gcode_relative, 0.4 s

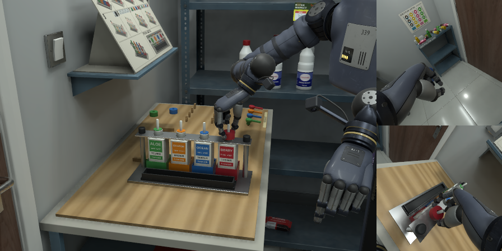R 458 -108 160, 0 -1 -100, 99 -13 0, 12, tips -2 27 125, 33 62 125, 7 45 69, -10 42 62, -21 41 56. L 499 410 202, 24 -5 -97, -69 -71 -14, 0, tips 15 -37 124, 17 -57 126, 6 -44 74, -10 -40 66, -21 -39 60. Base. Camera 915 931 610, -29 -89 -35, -95 31 -1

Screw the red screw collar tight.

T1 G91 G1 X0.0 Y0.0 Z0.0 A0.0 B0.0 C0.0 S0.0
T1 M100 (thumb) 9.4 3.6 -0.8
T1 M100 (index) -5.0 -5.3 -2.4
T2 G91 G1 X0.0 Y0.0 Z0.0 A0.0 B0.0 C0.0 S0.2
